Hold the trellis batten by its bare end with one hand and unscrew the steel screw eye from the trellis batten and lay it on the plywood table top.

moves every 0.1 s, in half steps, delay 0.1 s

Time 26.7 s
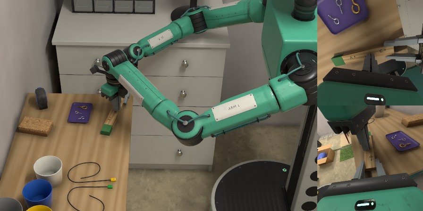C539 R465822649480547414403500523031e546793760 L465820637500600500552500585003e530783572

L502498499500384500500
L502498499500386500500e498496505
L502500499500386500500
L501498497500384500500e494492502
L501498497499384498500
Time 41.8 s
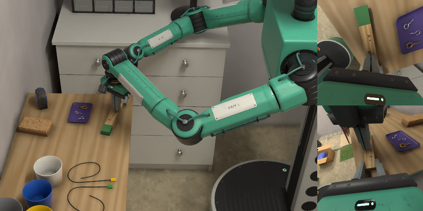C539 R465822649480547414403500523031e545793760 L465819637500600500408500540003e530784573

L504498499500382500500
L503498497500394500500
R502498499 L501500497500424500500
L501498497500446500500
L502498499500456500500
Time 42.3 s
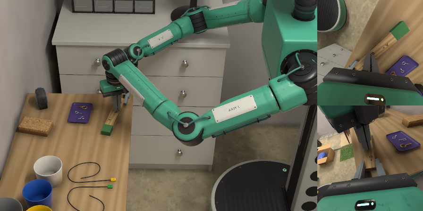C539 R466822649480547414403500522031e546793759 L465819637500600500411500455003e531786574

L503496501500458500500e514542544
L503498501500460500500e531574580
L504502500500472500500e526558569
L504500499
hold
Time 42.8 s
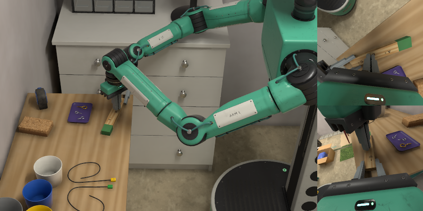C539 R466822650480547414402500522031e546793759 L465819637500600500429500429003e535797586

hold
L502498499502500499520
hold
L504498499
L504498499
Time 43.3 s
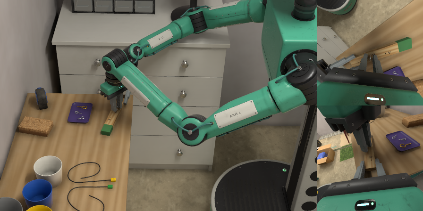C539 R465822649480547414403500523031e546793760 L465819637500600501429500429023e535797586

L502498499500506500500
L502498499500544500500e486476480
L502496499498588501500e475450452
L500496496500612500500e472438444
L500498496500616500500e479444455
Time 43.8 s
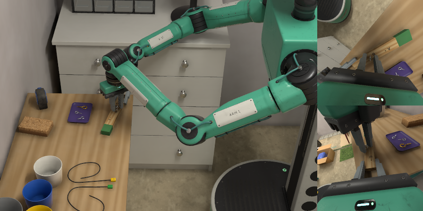C539 R466822649480547414403500523031e546793760 L465819637500600499407500464023e532789578

L503498497502618499500
L504496499502618499500
L502496499500618500500
L502498499501618502500
L502498499500618500500
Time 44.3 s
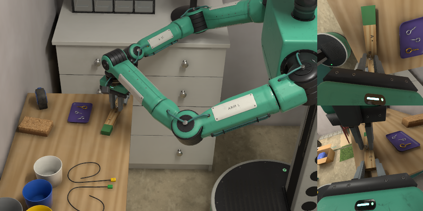C539 R466822649480547414403500523031e546793760 L465819637500600499417501556023e529782572

L502496499500618500500
L502498499500616500500
L502498499502618499500e497486497
L502498499502618499500
L502496499501618502500
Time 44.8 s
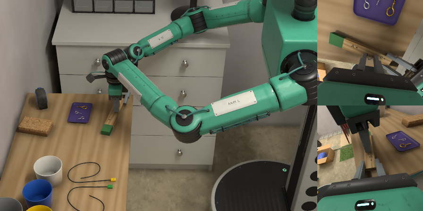C539 R466822649480547414403500523031e546793760 L465819637500600500520500598023e528776569

L502496499501618502500
L504498499500618500500
L502498499500618500500
L502498499500618500500
L502498499500618500500
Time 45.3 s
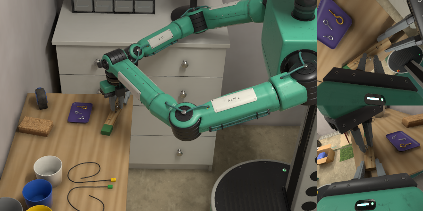C539 R466822649480547414403500523031e546793760 L465819637500600500592501539023e527771567

L501498497500618500500e498492501
L502496499500618500500
L504498499500618500500
L502496499500618500500
L502498499500618500500
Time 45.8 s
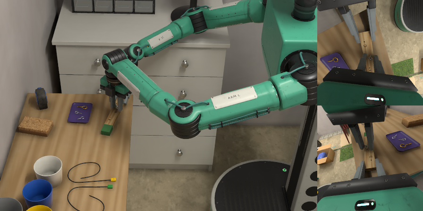C539 R466822649480547414403500523031e546793760 L465819637500600500571500430023e526767566

L502498499500618500500
L502498499500618500500
L502498499500616500500
L504498499500612500478
L504498499500574500500
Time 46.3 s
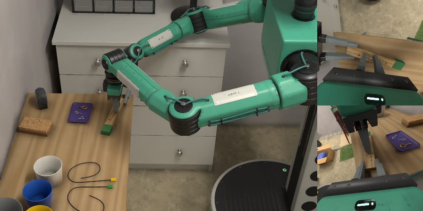C539 R466822649480547414403500523031e546793760 L465819637500600500473500404023e526763565

L502496499500530500500
L502498499
L502498499500496500500
L502498499500458500500e502512506
L502498499500412500500
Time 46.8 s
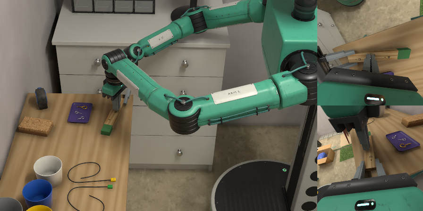C539 R465822649480547414403500523031e546793760 L465819637500600500455500411003e526764565

L502498499500386500500
L502498499500382500500
L502498499500382500500
L502498499500382500500
L502498499500382500500e503518507
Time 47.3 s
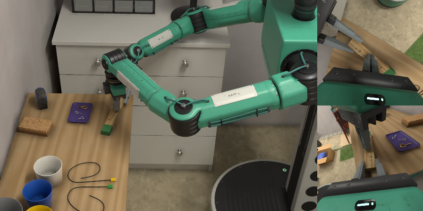C539 R465822649480547414403500523031e546793760 L465819637500600500552500415003e526766566

L502498499500382500500
L502498499501382502500
L502498499501382502500
L502498499500382500500
L502498499500380500500e502520512
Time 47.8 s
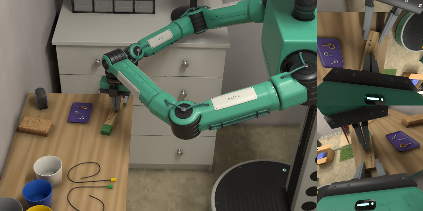C539 R465822649480547414403500523031e546793760 L465819637500600500600500494003e527770566

L502498499500380500500
L502498499500382500500
L502498499500382500500
L502498499500382500500
L502498499500382500500e504522516
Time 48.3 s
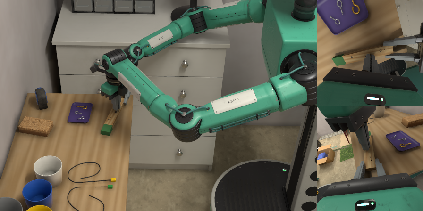C539 R465822649480547414403500523031e546793760 L465819637500600500553500585003e527774568

L502498499500382500500
L504498499499382498500
L504498499499382498500
L502498499500382500500
L502498499500382500500e505524519
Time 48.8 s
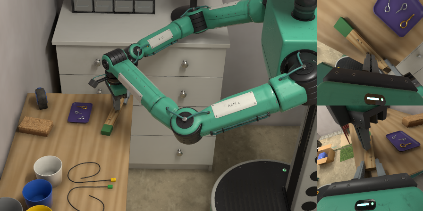C539 R466822649480547414403500523031e546793760 L465819637500600500451500587003e529779570

L502498499500380500500
L502498499500380500500e502508510
L502498499500382500500
L502498499500386500500
L504500499502410499500
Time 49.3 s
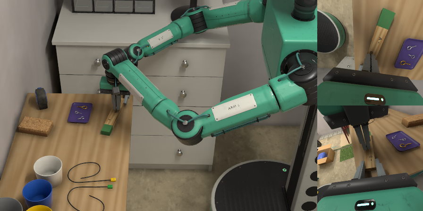C539 R465822649480547414403500523031e546793760 L465818637500600500400500498003e530783573

L502498499500438500500
L502498499500452500500
L503498501500456500500e507524525
L503498501500458500500e525562565
L503498501500466500500e531568580
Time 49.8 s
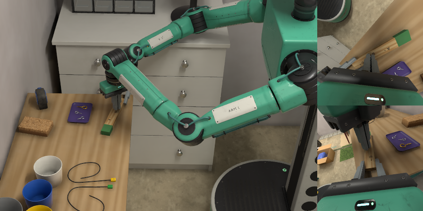C539 R466822649480547414403500523031e546793760 L465818637500600500419500441003e531788576

L504502499
L503500497500494500500
hold
hold
L502500499500500500520
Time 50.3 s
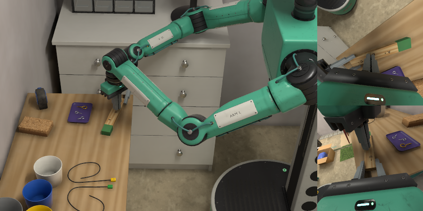C539 R466822649480547414403500522031e546793759 L465818637500600500430500429003e535797586

hold
hold
hold
L502496499500522500500
L502496499500568500500e482464464
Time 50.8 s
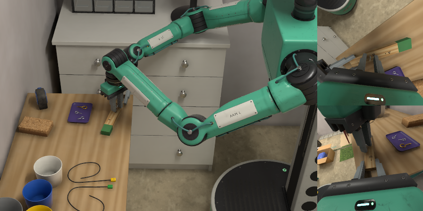C539 R466822649480547414403500523031e546793760 L465819637500600500429500430023e535797585

L502496499500602500500e475446445
L503496497500616500500e475438445
L502496499502618499500e476434454
L501496497502618499500
L501498497502618499500
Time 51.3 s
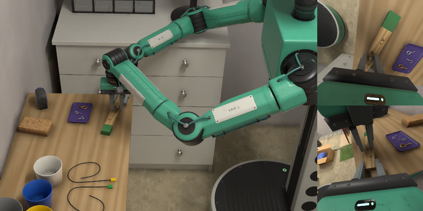C539 R466822649480547414403500523031e546793760 L465818637500600499400500506023e530785574

L504498499500618500500
L502496499500618500500
L502496499500618500500
L502496499503616501500
L504498499502616499500
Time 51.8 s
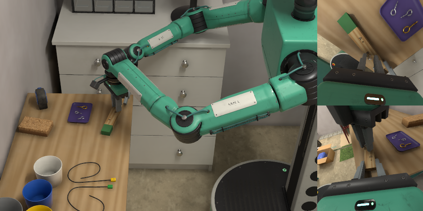C539 R466822649480547414403500523031e546793760 L465818637500600499458501591023e528777570

L502498499500618500500
L502498499500618500500
L502498499501618502500
L501496497501618502500
L502498499500618500500
